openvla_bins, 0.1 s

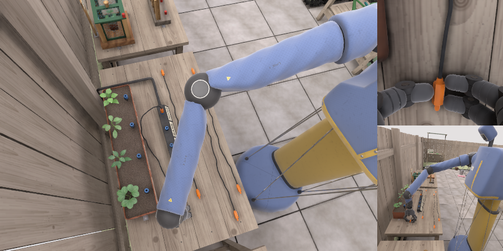R -63 434 1083, -3 37 93, 97 -21 12, 12, tips 0 -20 158, 15 15 160, -15 15 160. Base. Camera 1170, 5 -37 -93

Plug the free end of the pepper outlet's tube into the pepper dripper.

128 128 128 128 128 128 0 128 132 125 128 124 125 128 124 125 128 128 128
